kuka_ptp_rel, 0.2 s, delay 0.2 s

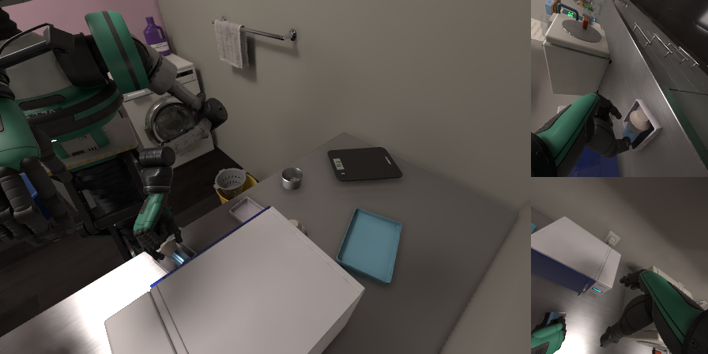R joints 85 11 -60 99 47 -110 68, 472 48 337, 0 -1 -100, 100 0 0, 96, tips 15 -12 123, 21 106 124, 4 106 125, -13 107 122, -28 104 102. L joints 2 40 -28 130 25 -59 -32, 411 120 58, 50 20 -84, -38 92 0, 23, tips 14 -20 124, 15 -73 126, 6 -43 74, -10 -40 66, -22 -39 59. Torso joints 337. Camera 818 186 568, -65 35 -68, 52 85 -6

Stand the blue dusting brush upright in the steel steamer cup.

L: PTP_REL {A1 -0.52, A2 -0.23, A3 -0.48, A4 -1.29, A5 -0.66, A6 1.57, A7 -0.28}
L: GRIP(23.5)
